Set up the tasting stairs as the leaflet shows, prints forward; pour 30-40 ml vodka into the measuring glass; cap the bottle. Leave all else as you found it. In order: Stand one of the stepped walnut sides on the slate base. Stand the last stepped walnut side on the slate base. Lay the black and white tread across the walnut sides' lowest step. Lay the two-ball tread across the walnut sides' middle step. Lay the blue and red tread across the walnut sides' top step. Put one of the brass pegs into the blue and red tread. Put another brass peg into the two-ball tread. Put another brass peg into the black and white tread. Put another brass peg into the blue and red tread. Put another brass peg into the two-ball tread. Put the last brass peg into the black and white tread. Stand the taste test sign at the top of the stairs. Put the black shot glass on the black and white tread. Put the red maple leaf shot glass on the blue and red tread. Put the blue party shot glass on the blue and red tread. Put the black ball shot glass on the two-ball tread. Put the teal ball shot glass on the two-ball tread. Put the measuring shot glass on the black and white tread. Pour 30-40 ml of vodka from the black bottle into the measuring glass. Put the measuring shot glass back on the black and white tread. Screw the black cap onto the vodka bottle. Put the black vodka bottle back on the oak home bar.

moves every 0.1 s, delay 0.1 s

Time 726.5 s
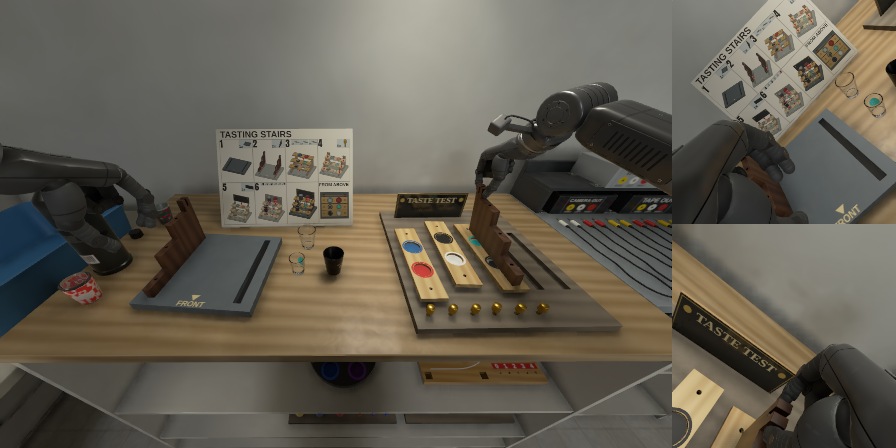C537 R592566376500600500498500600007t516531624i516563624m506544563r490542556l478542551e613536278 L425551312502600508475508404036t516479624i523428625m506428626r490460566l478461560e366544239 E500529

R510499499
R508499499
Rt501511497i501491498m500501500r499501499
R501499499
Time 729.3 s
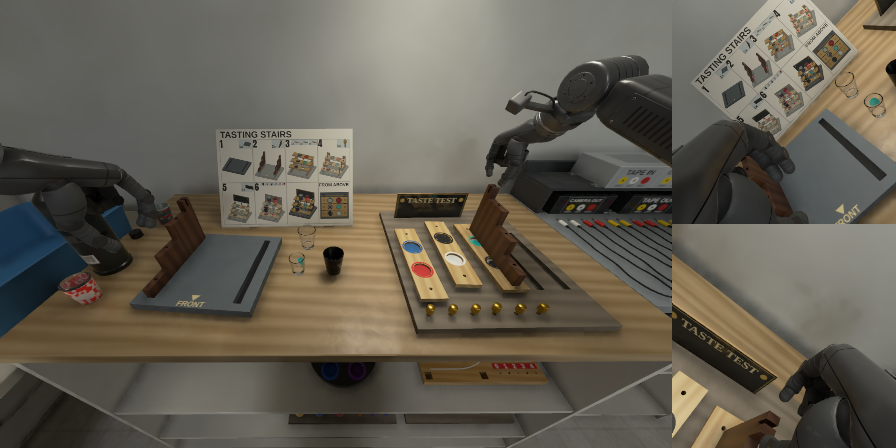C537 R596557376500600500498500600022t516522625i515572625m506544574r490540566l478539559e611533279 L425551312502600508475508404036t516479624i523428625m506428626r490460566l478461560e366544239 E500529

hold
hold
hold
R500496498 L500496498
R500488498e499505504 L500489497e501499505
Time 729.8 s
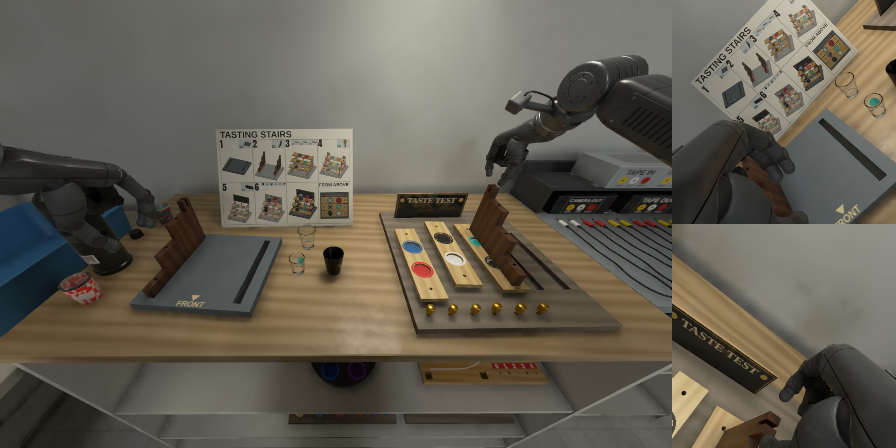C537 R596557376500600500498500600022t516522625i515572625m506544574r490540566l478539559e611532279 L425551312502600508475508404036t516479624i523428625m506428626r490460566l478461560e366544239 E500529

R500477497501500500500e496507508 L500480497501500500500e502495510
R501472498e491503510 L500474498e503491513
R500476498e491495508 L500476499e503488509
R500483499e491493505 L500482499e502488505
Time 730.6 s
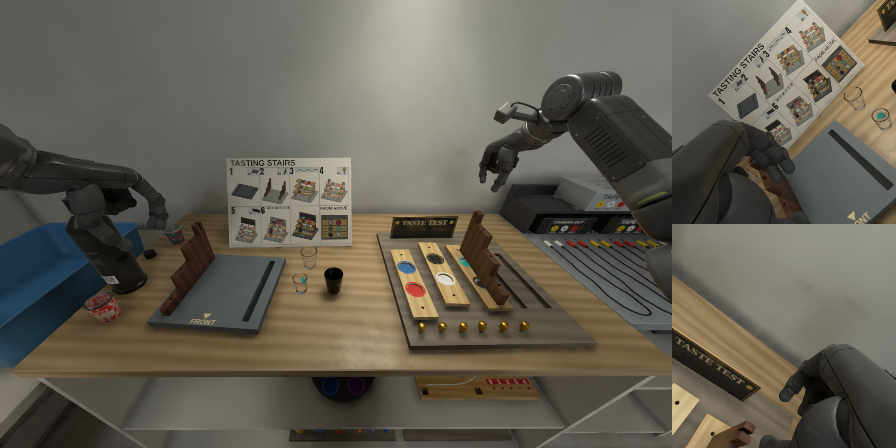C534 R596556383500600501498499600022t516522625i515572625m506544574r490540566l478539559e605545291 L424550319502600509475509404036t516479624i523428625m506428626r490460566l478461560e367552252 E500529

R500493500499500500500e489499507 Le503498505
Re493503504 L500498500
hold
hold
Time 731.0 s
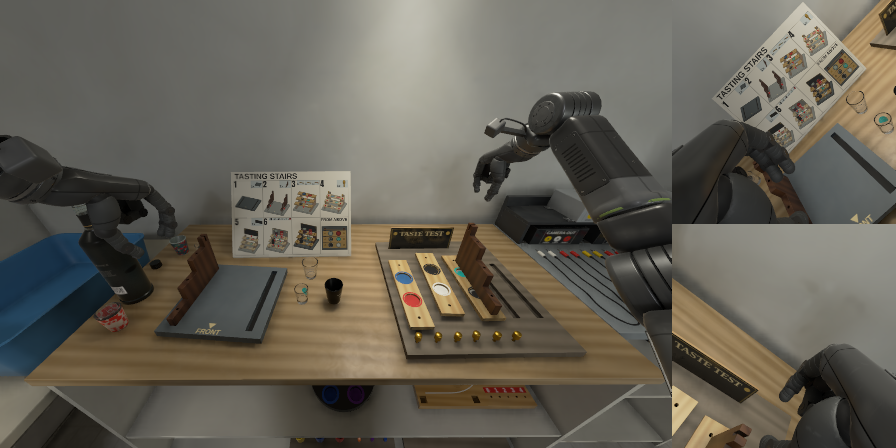C532 R596560386500600500498500600022t516522625i515572625m506544574r490540566l478539559e601551296 L424554322502600508475509404036t516479624i523428625m506428626r490460566l478461560e368557257 E500529

L501497499500500500500
hold
Rt499498500i500503501m500500502
R500499499t499490501i502512502m499499514
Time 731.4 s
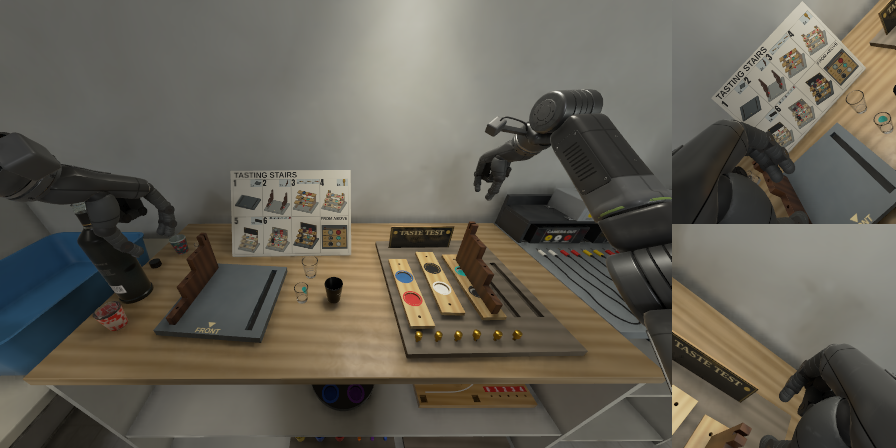C533 R596560386500600500498500600022t516522625i515572625m506544574r490540566l478539559e601551296 L424554322502600508475509404036t516479624i523428625m506428626r490460566l478461560e368557257 E500529

Rt499478501i504522501m498515537
Rt500474500i504526499m497543548
Rt501475497i506518498m500555536
Ri506512497m502544515
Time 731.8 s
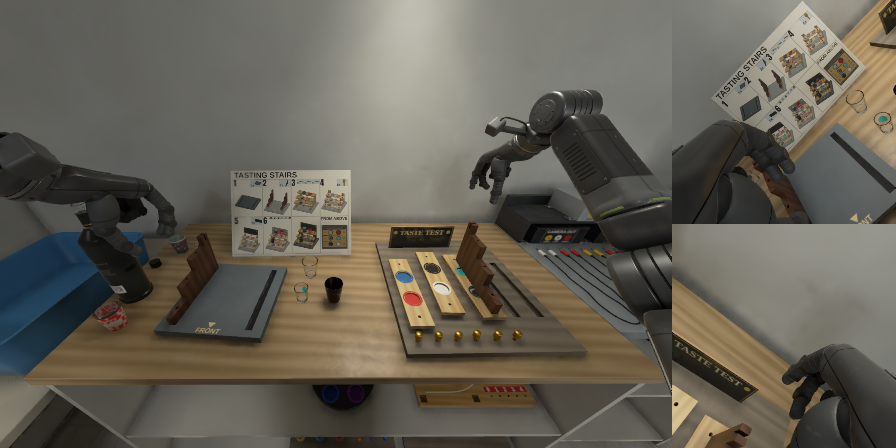C533 R596560386500600500498500600069t515498626i519598626m504567619r490540566l478539559e601551296 L424554322502600508475508404036t516479624i523428625m506428626r490460566l478461560e368557257 E500529

Rm502526501 L500499498
Ri502504499m501513499
hold
hold
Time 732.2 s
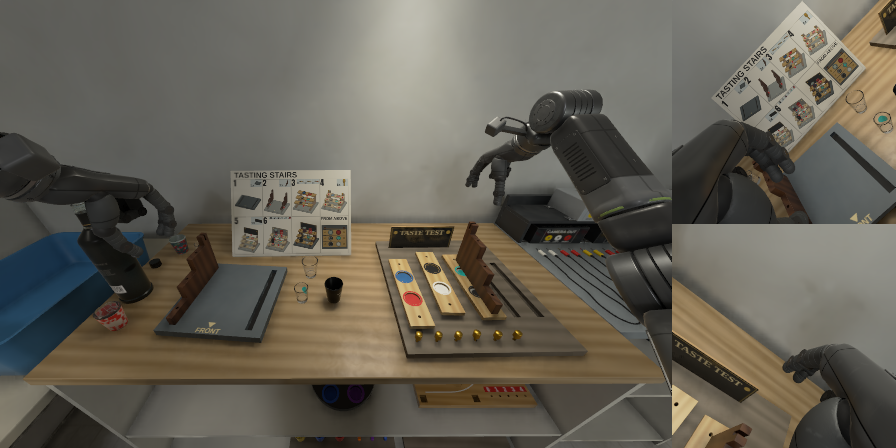C533 R596560386500600500498500600096t515488623i524606624m506604625r490540566l478539559e601551296 L424554321502600508475509404036t516479624i523428625m506428626r490460566l478461560e368557257 E500529

hold
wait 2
R501504494502512502500t500506502i500498501m500497501
R502510489504523504500t500513501i500493501m500492500
R503513486505529505500t500517501i500489501m500487500
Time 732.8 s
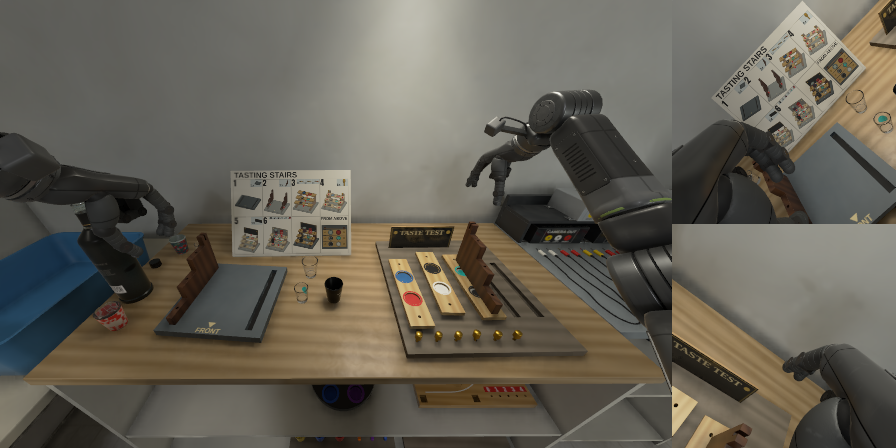C533 R596560386499600501503499600096t515488623i524606624m506606625r490540566l478539559e603552295 L424554321502600508475508404036t516479624i523428625m506428626r490460566l478461560e368557257 E500529

R502512487505529505500i500488500m500488500
R501512487505529505500t499511500i500489500m500488500
R501513487505529506500t499512500i500488500m500488500
R501513488505529506500t500512500i500488500m500488500
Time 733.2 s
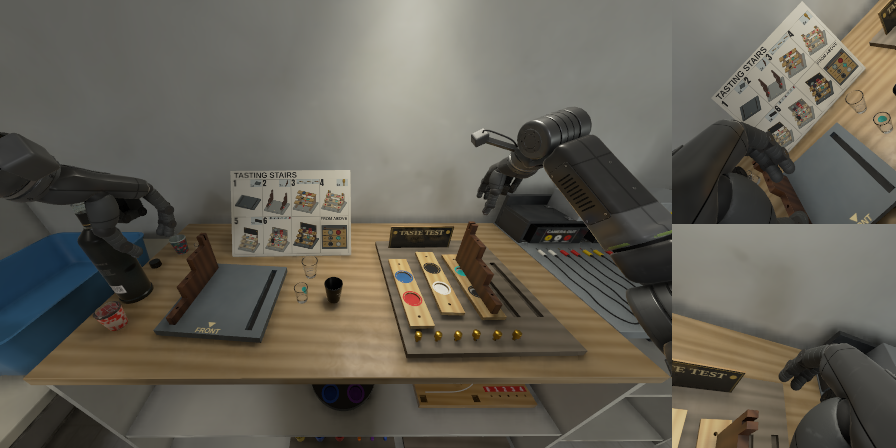C533 R596565382495600508539494592073t516504624i524593625m506593625r490540566l478539559e609561290 L424554321502600508475509404036t516479624i523428625m506428626r490460566l478461560e368557257 E500529

R502513488505529505500t500511500i500488500m500488500
R501513487505529505500t500510500i500488500m500488500
R501512487505529505500t500499500i500499500m500499500e499507500
R500512487505529505500t501504499i500497499m500498499r500501499
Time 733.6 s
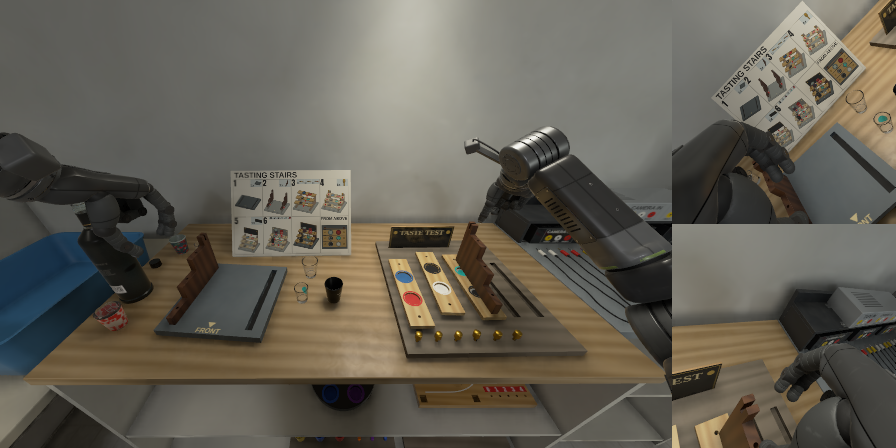C533 R597572377493598520577492563042t515519624i524577625m506576625r490540566l478539559e611566289 L424554322502600508475508404036t516479624i523428625m506428626r490460566l478461560e368557257 E500529

R500512487504529505500t500501500i500496500m500496500r500501500
R500513488504529505500t500503500i500495500m500495500
R501514488505528505500t500502501i500496501m500496501r500500501e493506505
R500518490504523504500t500504500i500499500m500499500r500499500e499499501
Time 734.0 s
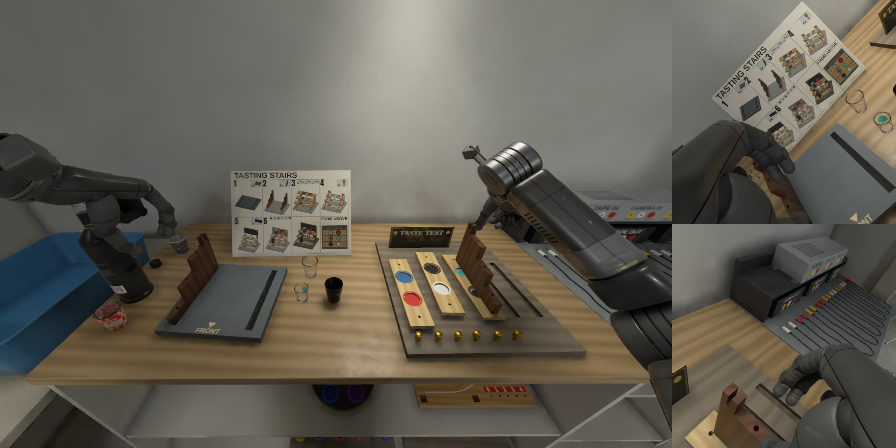C532 R597577372496595530597496526035t515521624i524572625m506572625r490541566l478539559e609570290 L424554322502600508475508404036t516479624i523428625m506428626r490460566l478461560e368557257 E500529

R501520492503517503500t500501500i500499500e503494499
R501513495501510502500e503495498
R501504497
hold
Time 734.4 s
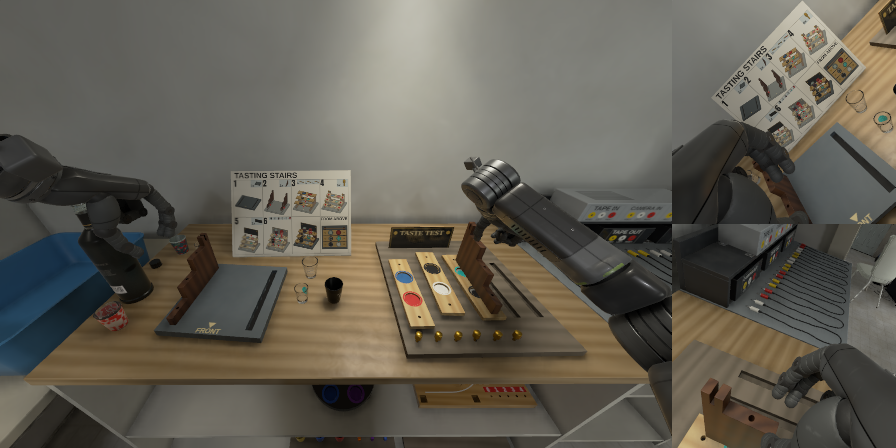C532 R598585369501594534600499500032t515524624i524571625m506571625r490540566l478539559e609569290 L424554322502600508475508404036t516479624i523428625m506428626r490460566l478461560e368557257 E500529

hold
hold
R499511501
R499523502
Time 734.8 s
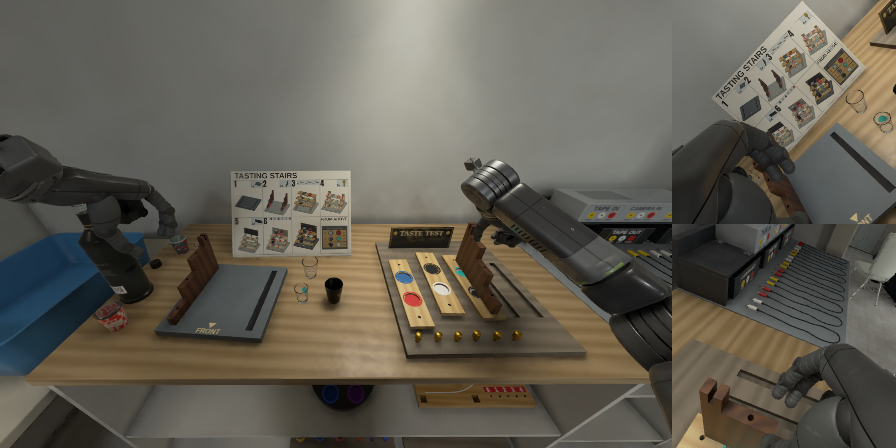C532 R598585369500594534600500499033t515523624i524570625m506571625r490540566l478539559e609569290 L424554322502600508475508404036t516479624i523428625m506428626r490460566l478461560e368557257 E500529

R499528502
R499524502
R499520501
R500515500
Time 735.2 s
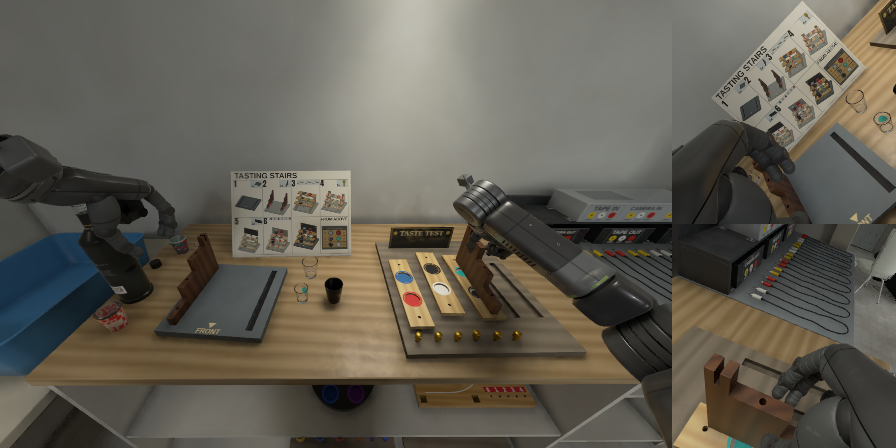C532 R597597371500594534600500499033t515523624i524570625m506571625r490540566l478539559e609574289 L424554322502600508475508404036t516479624i523428625m506428626r490460566l478461560e368557257 E500529

R501507500
hold
R500499499
hold
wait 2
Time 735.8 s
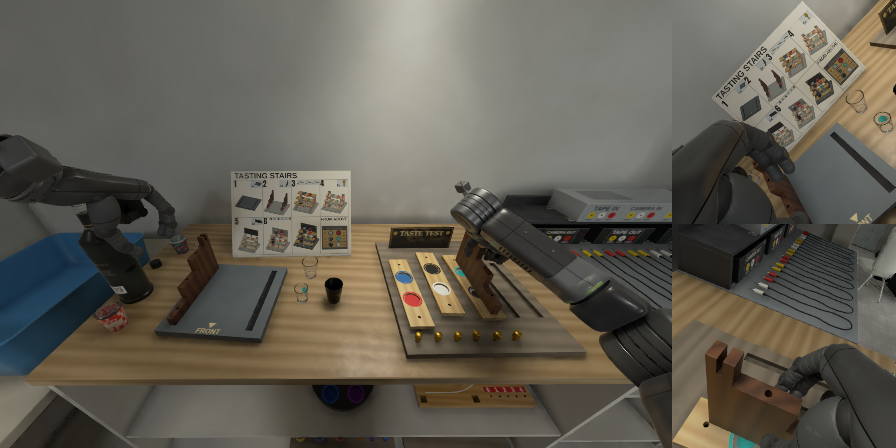C532 R597600371500594534600500499033t515523624i524570625m506571625r490540566l478539559e609576289 L424554322502600508475509404036t516479624i523428625m506428626r490460566l478461560e368557257 E500529

Rt500504500i500495500m500495500
hold
Rt500504500i500495500
Rt500504500i500495500m500495500
Rt500504500i500495500m500495500
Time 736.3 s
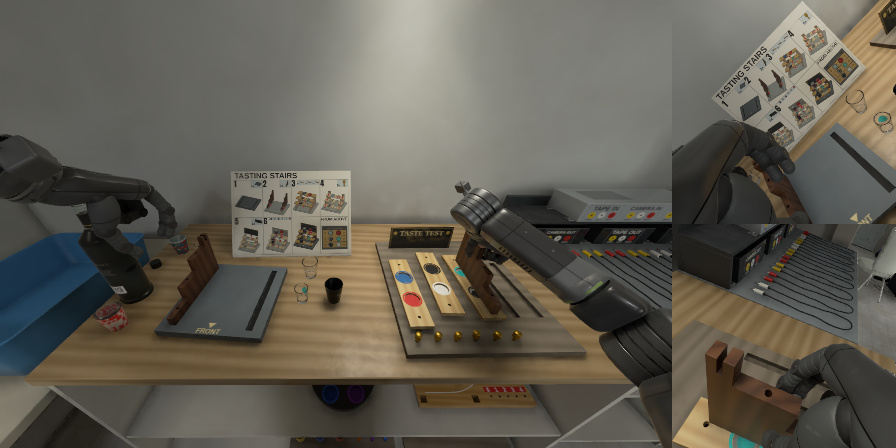C532 R597600371500594534600500499024t515527624i524565625m506566625r490540566l478539559e609576289 L424554322502600508475508404036t516479624i523428625m506428626r490460566l478461560e368557257 E500529

Rt500504500i500494500
Rt500504500i500494500m500495500
Rt500504500i500494500m500495500
Rt500499500i500499499
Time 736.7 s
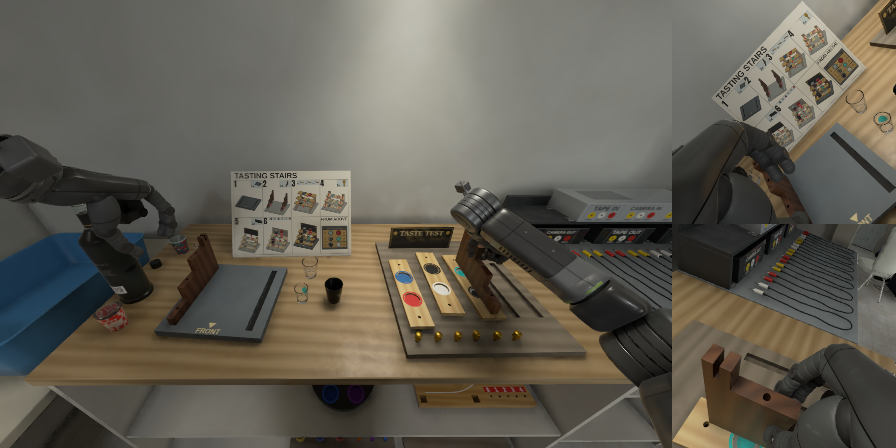C532 R597600371500594534600500499014t515531624i524559626m506560625r490540566l478539559e609576289 L424554322502600508475508404036t516479624i523428625m506428626r490460566l478461560e368557257 E500529

Rt500503499i499497499m500499499
Rt501511497i499495498m500497498r500501498l501500499
Rt501519494i499492497m500494497r500500497l501500497
R500495499t502520494i498490497m500493497
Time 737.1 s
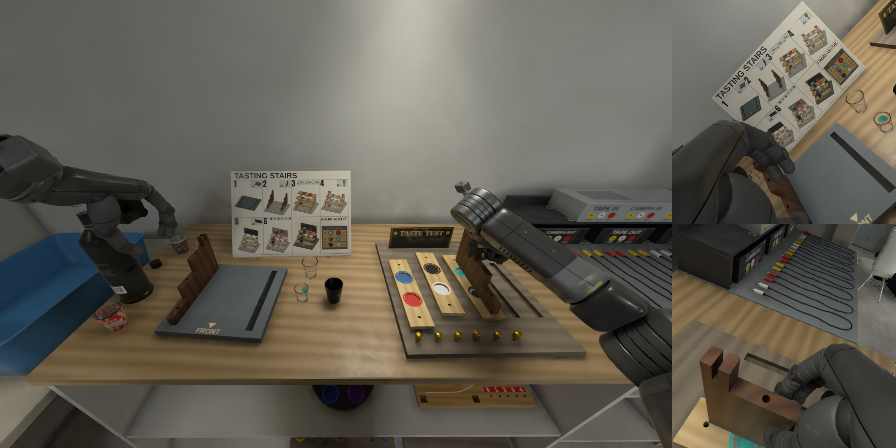C532 R597600371500594534600500499012t515531624i524558626m506559625r490540565l479539559e609576289 L424554322502600508475508404036t516479624i523428625m506428626r490460566l478461560e368557257 E500529

R500489499m500492497r500500497
R500483499m499492496r500500497l500500498
R500481499i498489496m499491496l500500498
R500480499r500500497l500501498
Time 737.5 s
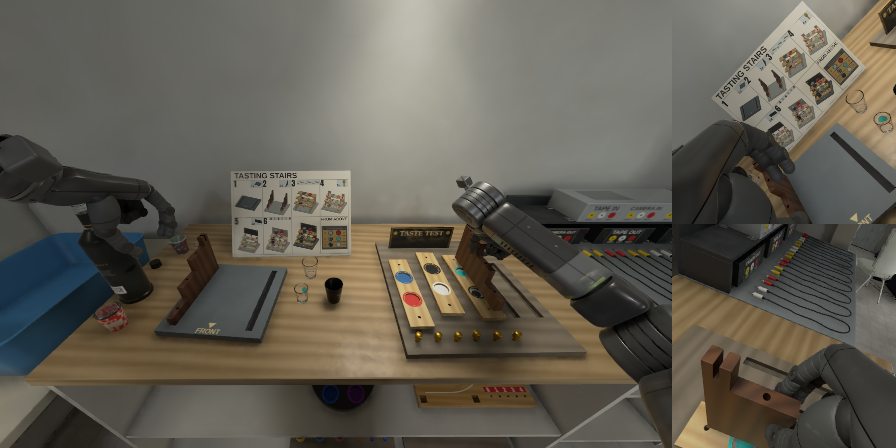C532 R597596371500594534600500499011t515533624i523558626m506559625r490540561l479539555e609575289 L424554322502600508475508404036t516479624i523428625m506428626r490460566l478461560e368557257 E500529

R500481499
R501478498m500492496r500501497l501501498e500487503
R501470498e499482504
R501472499r500501498l500501498e499483503
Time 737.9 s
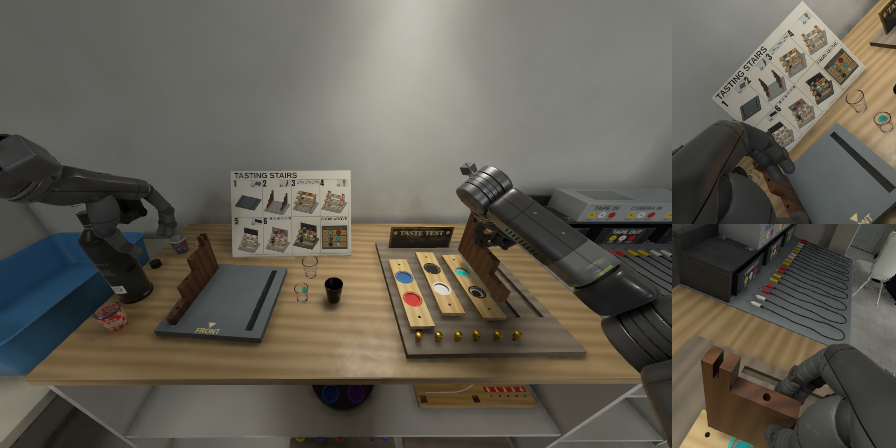C533 R597587371500594534600500499011t515532624i523558626m506559625r490540559l479541553e608571290 L424554321502600508475508404036t516479624i523428625m506428626r490460566l478461560e368557257 E500529

R499483499
hold
Rr500501499l500501499
hold
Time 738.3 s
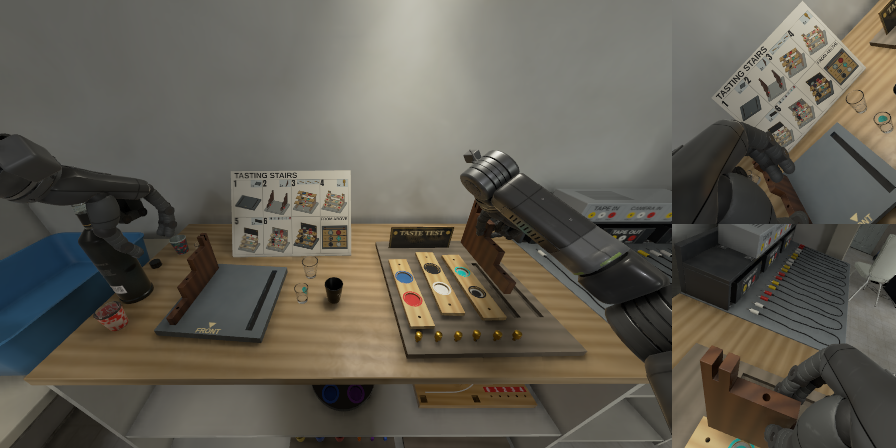C532 R597581371500594534600500499011t515532624i523558626m506559625r490541557l478541552e608566291 L424554322502600508475509404036t516479624i523428625m506428626r490460566l478461560e368557257 E500529

B499502503
Rr499501499 B497507513
B493513528
B488520542
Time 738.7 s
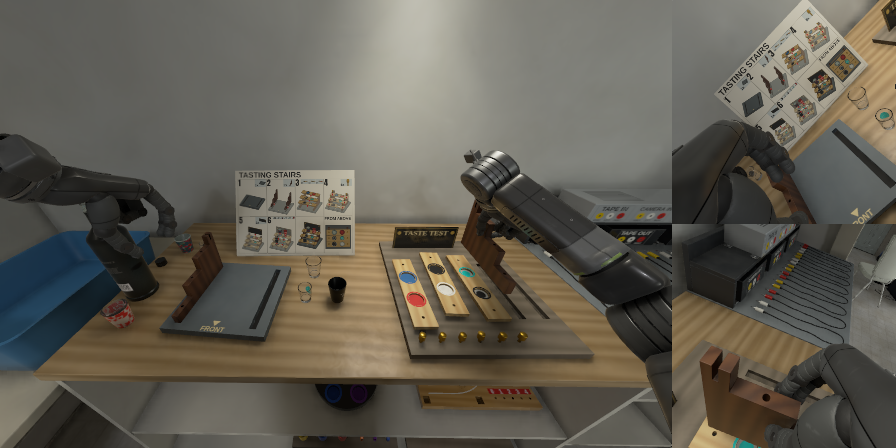C533 R597582371500594534600500499011t515532624i523558626m506559625r490542556l478542551e608566290 L424554321502600508475508404036t516479624i523428625m506428626r490460566l478461560e368557258 E500529

B484527555
B482531564
R498497498 B480534571
B478536574
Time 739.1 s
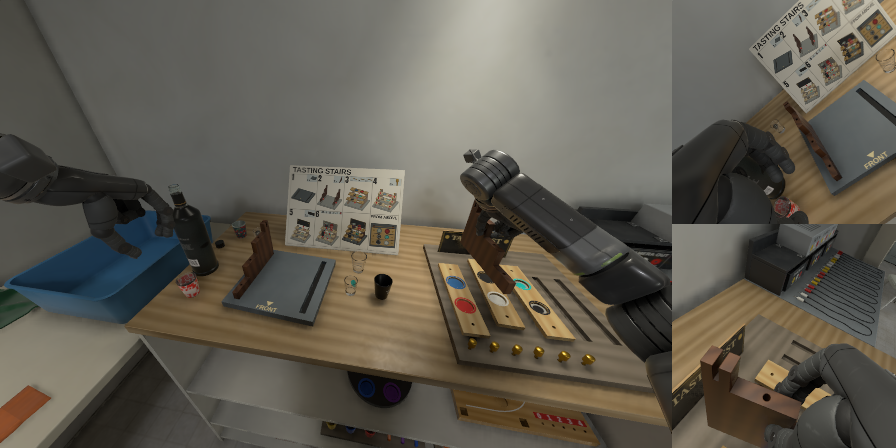C533 R597581370500594534600500499011t515532624i523558626m506559625r489542556l478542551e612566289 L424554321502600508475509404036t516479624i523428625m506428626r490460566l478461560e371557261 E500529

B478536574
B479534572
B481531566
B483527558
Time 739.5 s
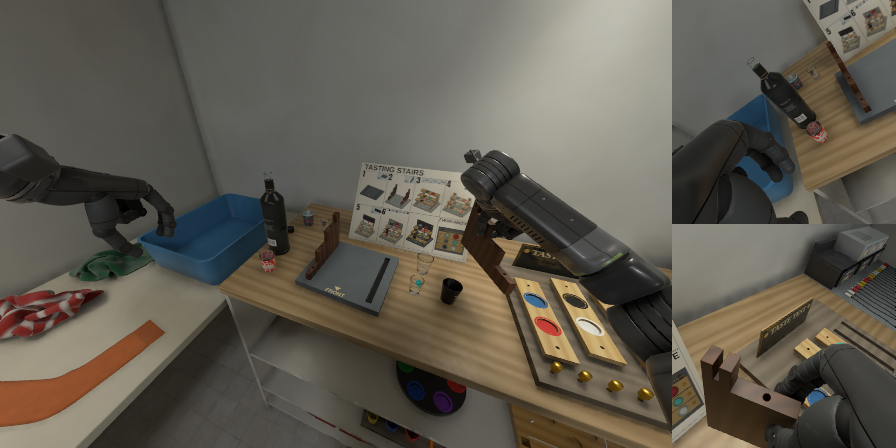C533 R597581371501594534600500499011t515532624i523558626m506559625r489542556l478542551e609566291 L425554321503600508475509404036t516479624i523428625m506428626r490460566l478461560e369557257 E500529

B487522546
B492516532
B496509517
hold
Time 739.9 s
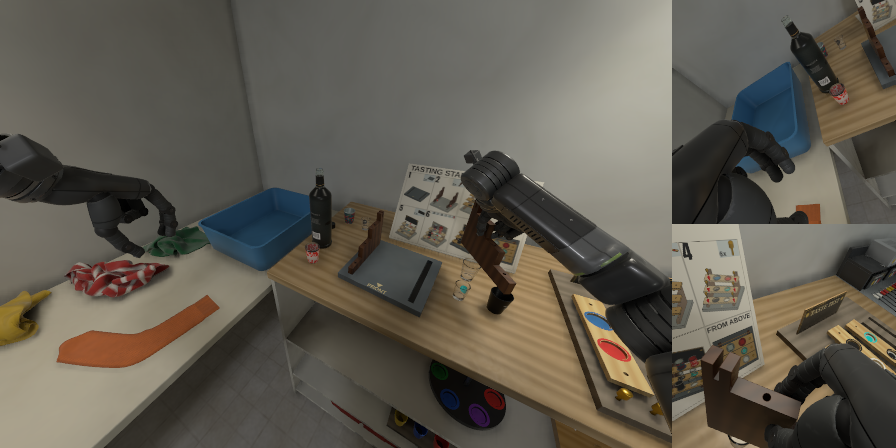C532 R598581371501594534600500499011t515532624i523558626m506559625r489542556l478542551e610566291 L425554322503600508475509404036t516479624i523428625m506428626r490460566l478461560e370557259 E500529

hold
hold
hold
hold
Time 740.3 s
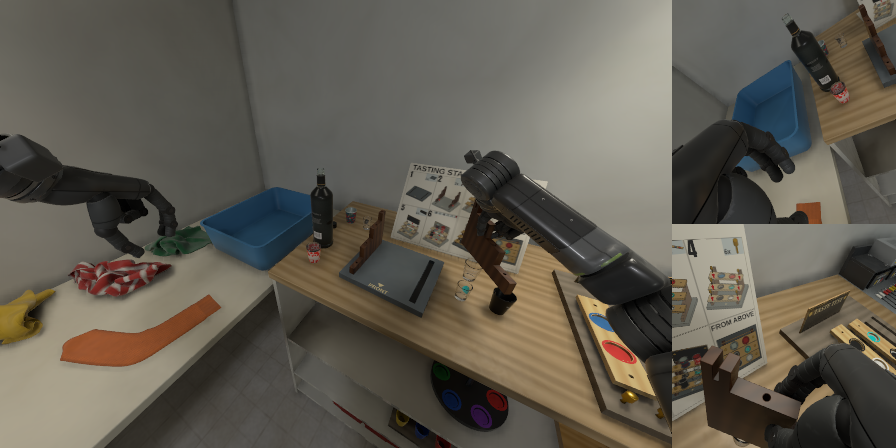C533 R597582371500594534600500499011t515532624i523558626m506559625r489542556l478542551e607566291 L424554322502600508475508404036t516479624i523428625m506428626r490460566l478461560e368557257 E500529

hold
hold
hold
E498500
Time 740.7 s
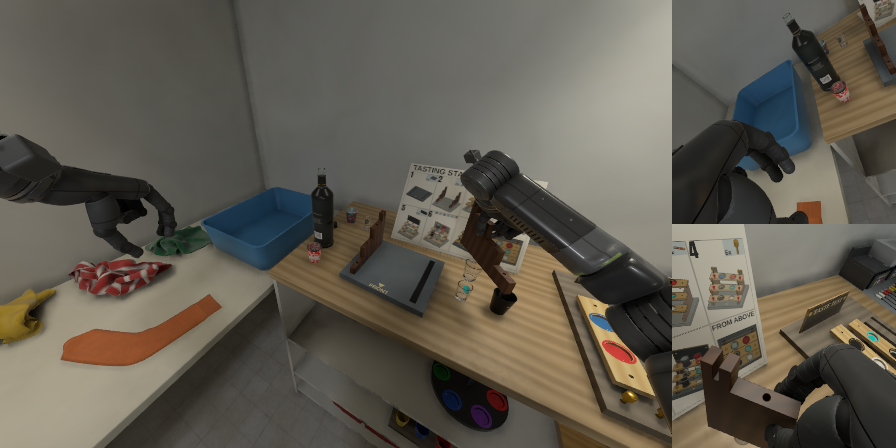C532 R597582371500594534600500499011t515532624i523558626m506559625r489542556l478542551e608566291 L424554322502600508475509404036t516479624i523428625m506428626r490460566l478461560e368557257 E500529

E481500
E451500
E417500
E393500
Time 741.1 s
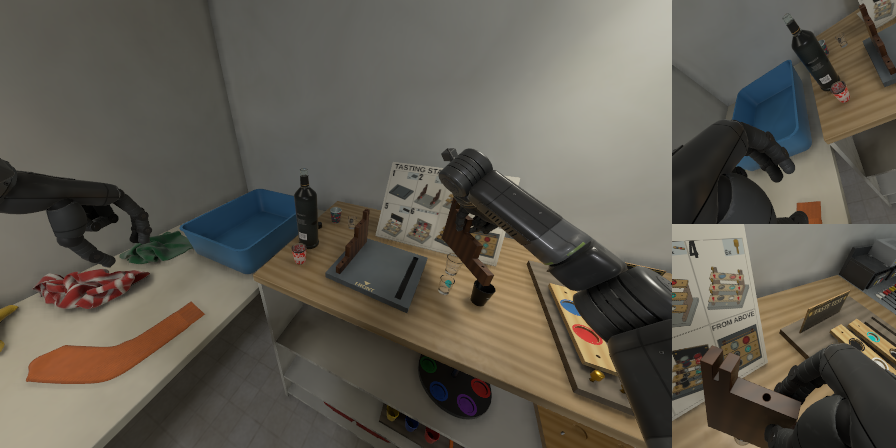C532 R581582381497594534599500510011t515532624i523558626m506559625r489542556l478542551e600566303 L414554313501600508486508401036t516479624i523428625m506428626r490460566l478461560e366557242 E494529

E386500
E399500
E430500
hold
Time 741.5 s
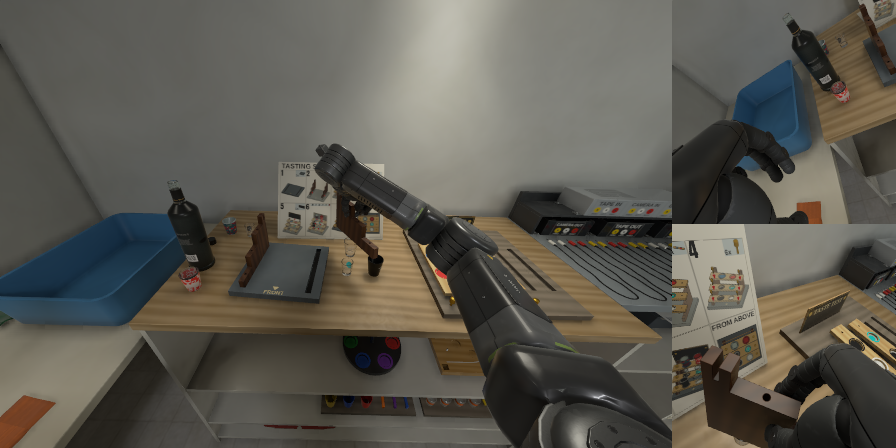C532 R505582400482594529585500553011t515532624i523558626m506559625r489542556l478542551e556566339 L385554266498600508530508405036t516479624i523428625m506428626r490460566l478461560e372557182 E468529

hold
hold
hold
hold
hold
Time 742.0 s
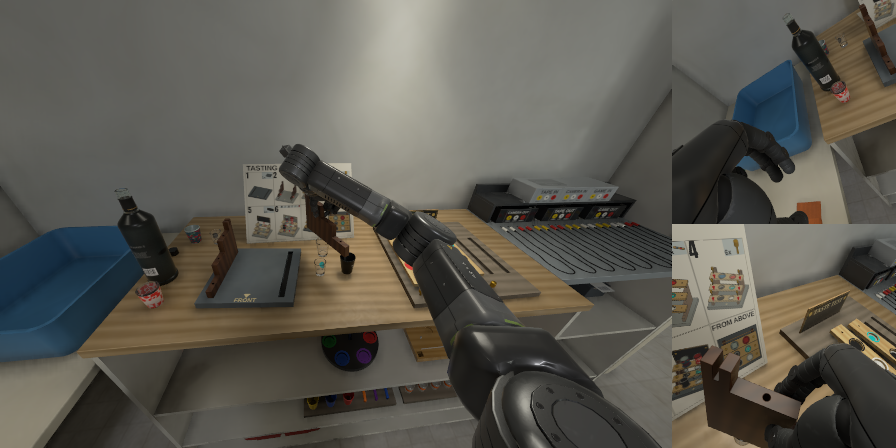C532 R489582400480594527580500560011t515532624i523558626m506559625r489542556l478542551e546567343 L382554256497600508539508408036t516479624i523428625m506428626r490460566l478461560e376557171 E463529

R487507492498510504500e490484501
R474516485495520508500t504518494i499490496r500501500e478474501
R468518482494525510500e469475500
R468519482494526510500e465483498
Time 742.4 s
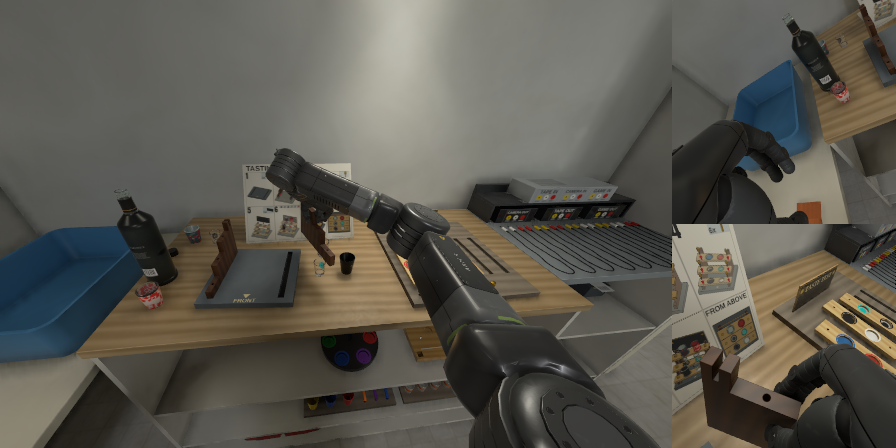C532 R482587396478594527589508544011t516532624i524558626m506559625r490543556l478542551e542561343 L382554256497600508539508408036t516479624i523428625m506428626r490460566l478461560e376557171 E463529

R469518482494526510500e464492496
R471519482495524510500e466500495
R480522487496517507500e476507496
R489524493497510504500e486511497
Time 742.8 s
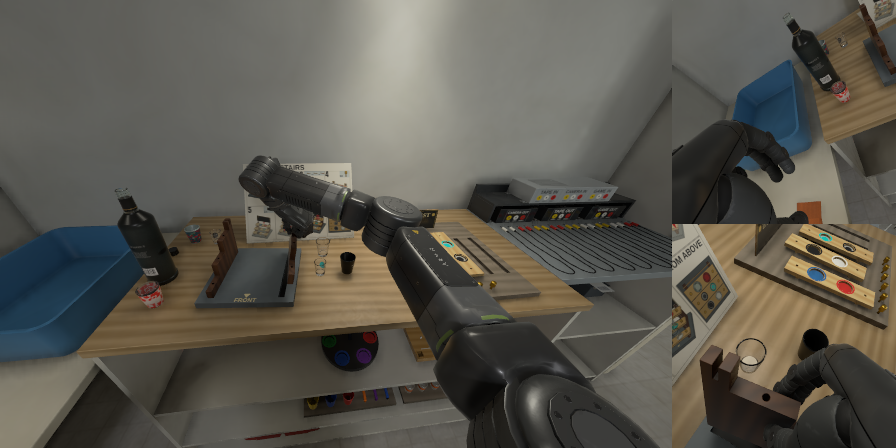C532 R469595389475593528597523510011t516532624i525558626m506559625r490543556l478542551e528558342 L382554256497600508539509408036t516479624i523428625m506428626r490460566l478461560e377557171 E463529

R497517497e495509499
R500504499500501501500
hold
hold
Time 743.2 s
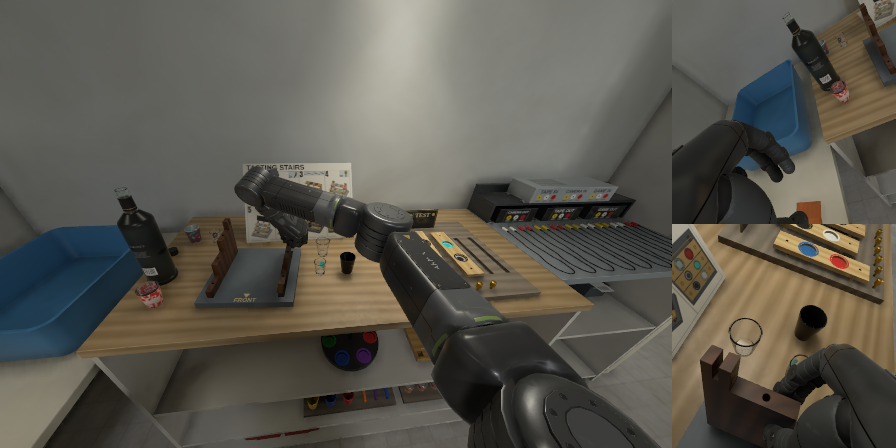C532 R467601388475593528597525504011t516532624i525558626m506559625r490543556l478542551e524560341 L382554256497600508539508408036t516479624i523428625m506428626r490460566l478461560e377557171 E463529

hold
hold
R503502500499501501500
R505504500499502502500
R505504500499502502500
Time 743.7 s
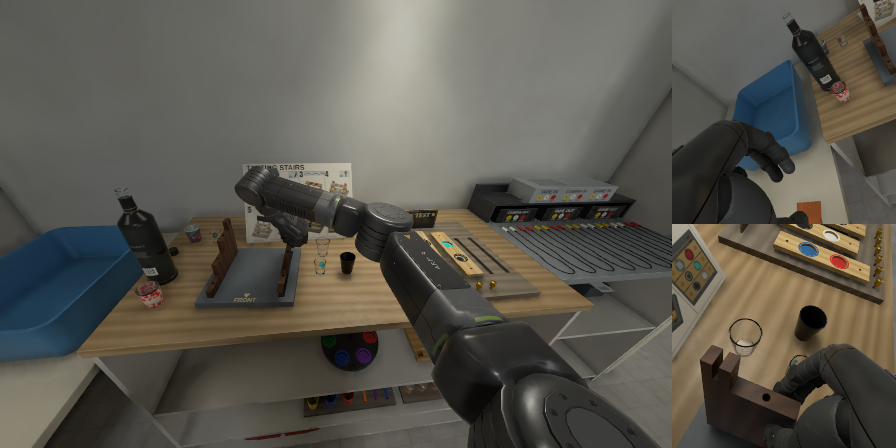C532 R468601388474593528597526503011t516532624i525558626m506559625r490543556l478542551e525561341 L382554256497600508539509408036t516479624i523428625m506428626r490460566l478461560e377557171 E463529

R504502500
R504502500
R504502500
R503501499500500499500
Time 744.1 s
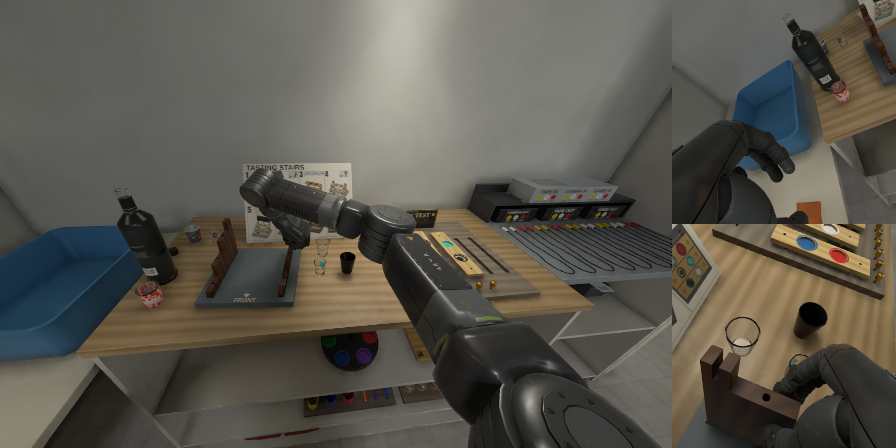C532 R469603388473592527596527501011t516532624i525558626m506559625r490543556l478542551e526562341 L382554256497600508539509408036t516479624i523428625m506428626r490460566l478461560e376557171 E463529

R501501499500500498500
R496500500500500493500
R491499500500500488500
R488498500501499487500e462490490
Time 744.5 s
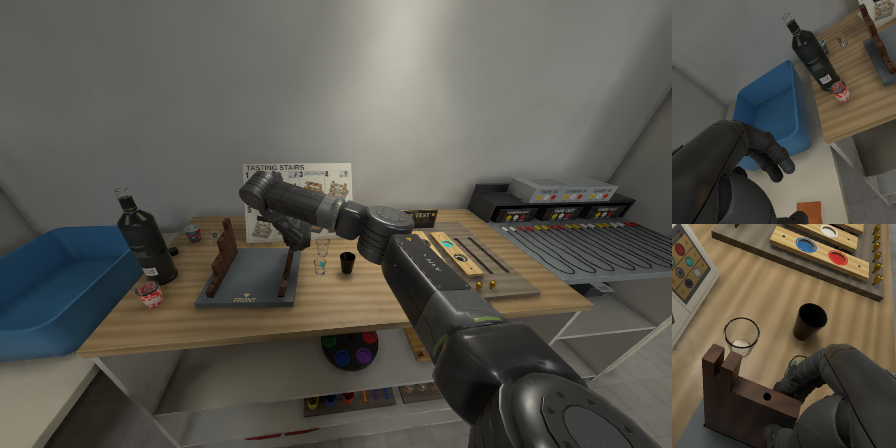C532 R469604388475593527597525501011t516532624i525558626m506559625r490543556l478542551e524562341 L382554256497600508539509408036t516479624i523428625m506428626r490460566l478461560e376557171 E463529

R489499501501499488500e467490487
R493499501502500490500e472494488
R495500499502500493500
R498502498503500496500
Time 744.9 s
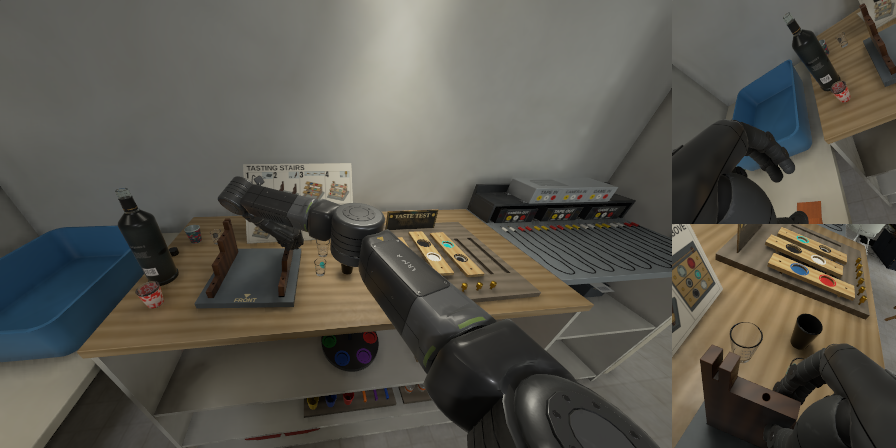C532 R465605389494596529600506502011t516532624i525558626m506559625r490543556l478542551e510559336 L382554256497600508539509408036t516479624i523428625m506428626r490460566l478461560e377557171 E463529

R500503498503500498500
R501503497503500500500
R501503497
R502502498502500500500
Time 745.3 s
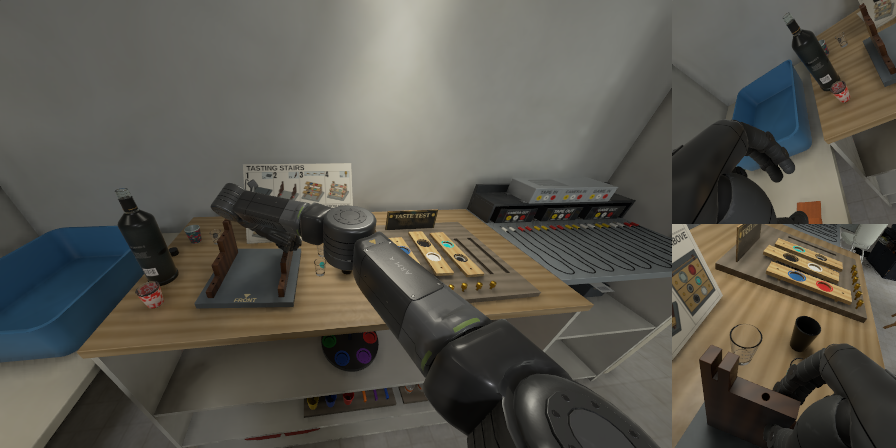C532 R464606388498595532600502503011t516532624i525558626m506559625r490543556l478542551e508560335 L382554256497600508539508408036t516479624i523428625m506428626r490460566l478461560e377557171 E463529

R502501498501500500500
hold
hold
Rt502514496i498493498m499494498
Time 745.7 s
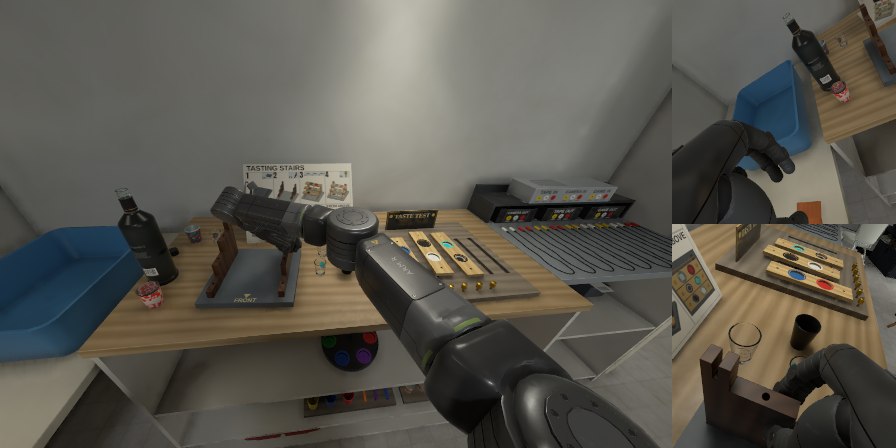C532 R464607388497594534600502503011t516532624i525558626m506558625r490543556l478542551e509561336 L382554256497600508539509408036t516479624i523428625m506428626r490460566l478461560e377557171 E463529

Rt500505499i499498499m500498499
Rt500499500i500501500m500501500
Rt500499500i500501500m500501500
Rt500498500i500502500m500502500
Rt500498500i500502500m500502500
Rt500495500i500507500m500506500r500499501l500499501
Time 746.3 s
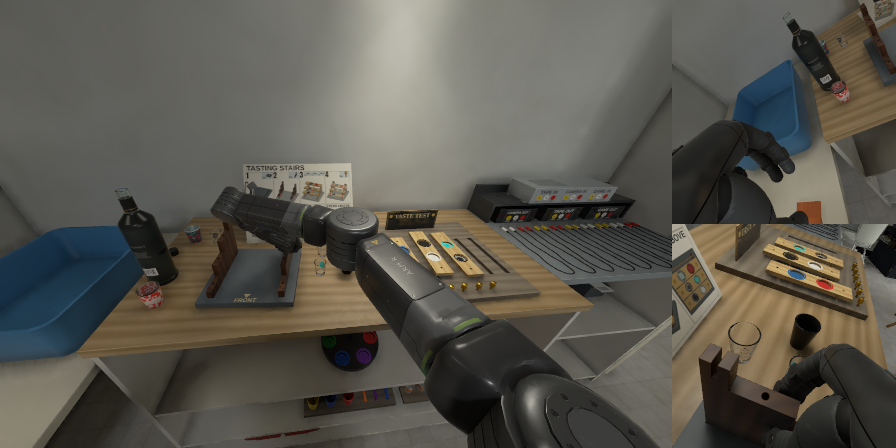C532 R464607387497594534600502503016t516530625i525560626m506561625r490543556l478542551e509561336 L382554256497600508539508408036t516479624i523428625m506428626r490460566l478461560e377557171 E463529

R501499500t499490500i500512500m500511500r500500503l500500503
Rt499486500i499516500m500516500r500499504l500499504
Rt499483500i499518500m500518500r500498507l501498506
Rt500484500i499516500m500516500l501498503
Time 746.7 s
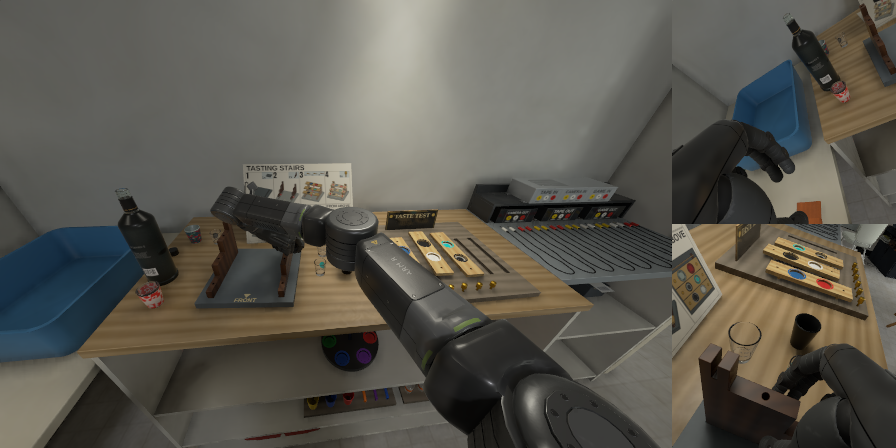C532 R464607388497594534600502503040t515519625i524574626m506574625r490542559l478541554e509561336 L382554256497600508539509408036t516479624i523428625m506428626r490460566l478461560e377557171 E463529

Rt500490500r500499504l500499502
Rm500505500r500500502l500500502
Rr500500502
hold
hold
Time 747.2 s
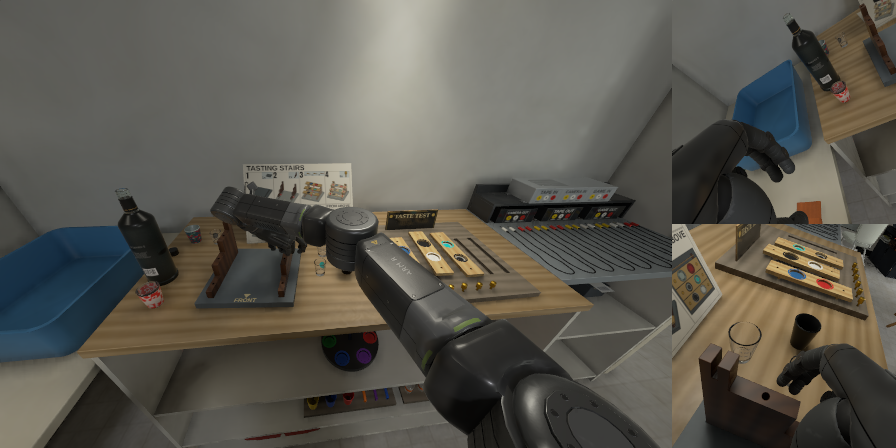C532 R464607388497594534600502503066t515506625i524587626m506587625r490540565l478540558e509561336 L382554256497600508539509408036t516479624i523428625m506428626r490460566l478461560e377557171 E463529

R502498500l501499501
R502495499
R502491499e500490500
R502483498e500481500
R502475497e500476499
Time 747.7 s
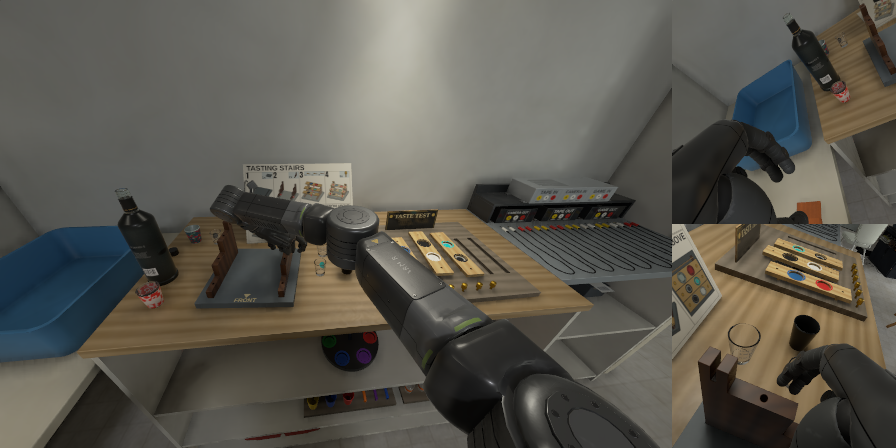C532 R464606387497594533600502503066t515506625i524587626m506587625r490540566l479539560e509559336 L382554256497600508539509408036t516479624i523428625m506428626r490460566l478461560e377557171 E463529

R501471496e501474497
R504472497e503473497
R521478501498499500500e518477505
R539483507496499500500e537481511
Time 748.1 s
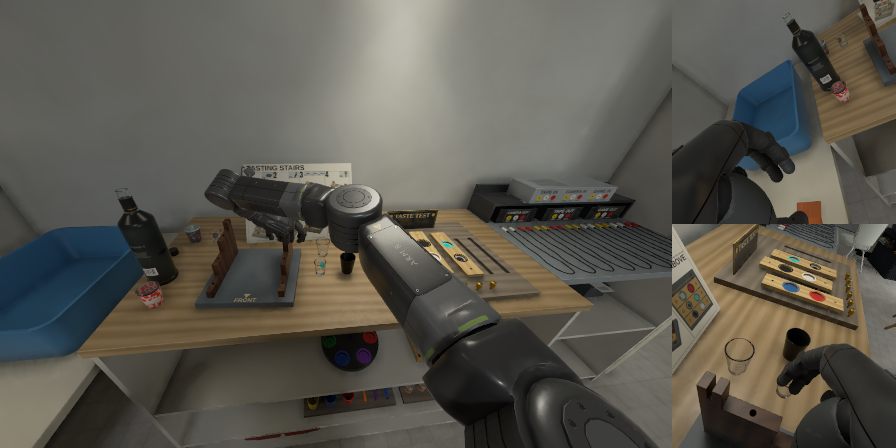C532 R464595386497594534600502503066t515506625i524587626m506587625r490540566l479539560e510549335 L382554256497600508539509408036t516479624i523428625m506428626r490460566l478461560e377557171 E463529

R551491510495499500500e544482511
R553496511495499499500e543479506
R554498510495499499500e542477502
R554499509495499499500e542483501
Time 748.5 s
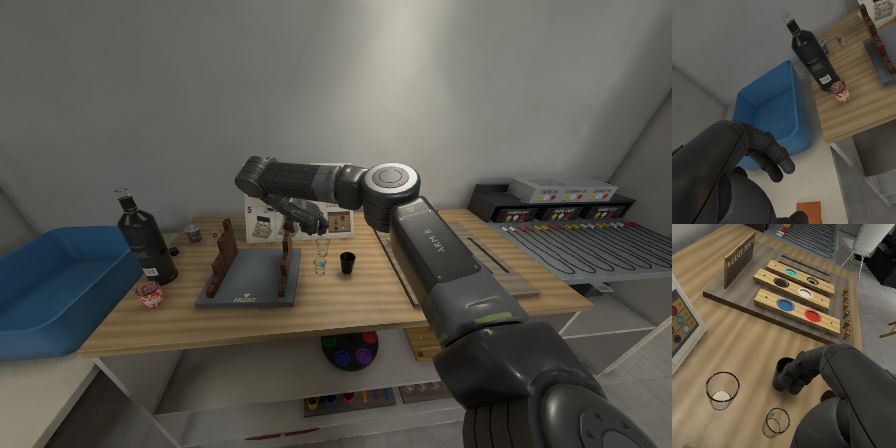C532 R482591390497596528600501504066t515506625i524587626m506587625r490540566l479539560e526540339 L382554256497600508538509408036t516479624i523428625m506428626r490460566l478461560e376557171 E463529

R554499509495500500500
R553498510495500500500
R553499511495499499500
R553499511496499499500
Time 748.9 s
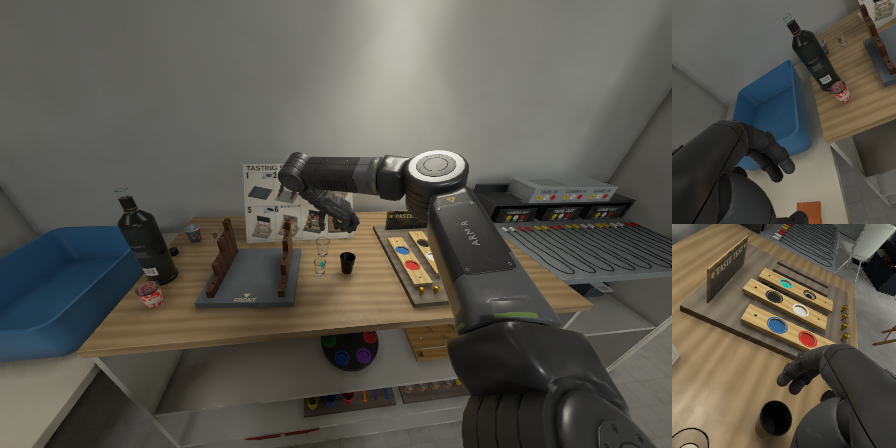C532 R504591394497598522600501505066t515506625i524587626m506587625r490540566l479539560e545536340 L382554256497600508539509408036t516479624i523428625m506428626r490460566l478461560e376557171 E463529

R553499510496499499500e537501495
R553499509496499499500
R552499509495499499500
R552500510495499499500
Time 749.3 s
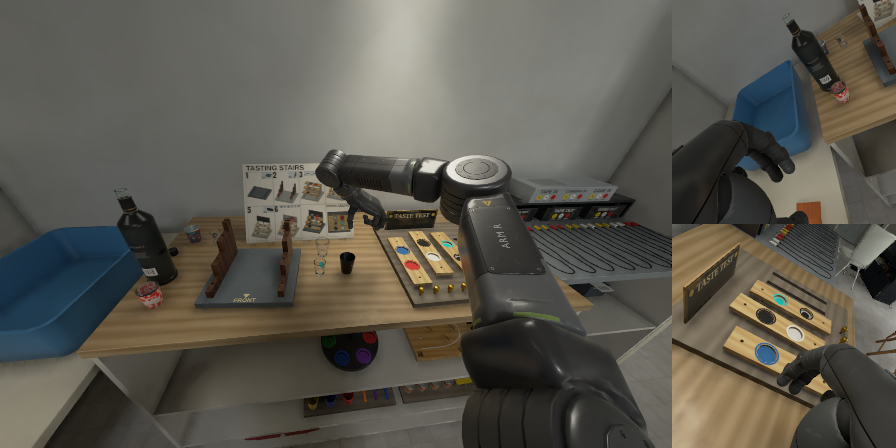C532 R526591398498599515600501507066t515506625i524587626m506587625r490540566l479539560e560537338 L382554256497600508539509408036t516479624i523428625m506428626r490460566l478461560e376557171 E463529

R552502510496499499500
R552505510497500500500
R551509509497500500500
R551513509496499499500
